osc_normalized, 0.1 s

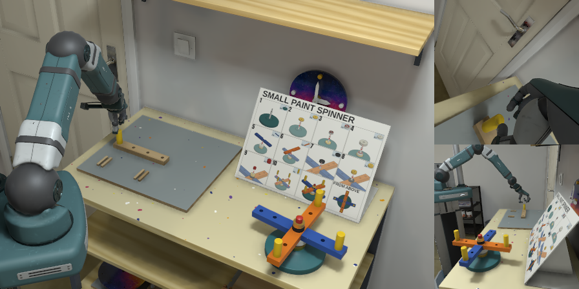R 301 607 88, 0 0 -100, 39 92 -1, 16, tips 17 25 106, 17 68 108, 6 44 74. Camera 171 -995 1135, 23 78 -57, 96 -27 2

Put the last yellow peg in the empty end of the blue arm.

[-0.001, -0.002, -0.001, -0.008, -0.003, 0.000, 0.67, 0.000, 0.000, 0.000, 0.000, 0.000, 0.000, 0.000, 0.000, 0.000]
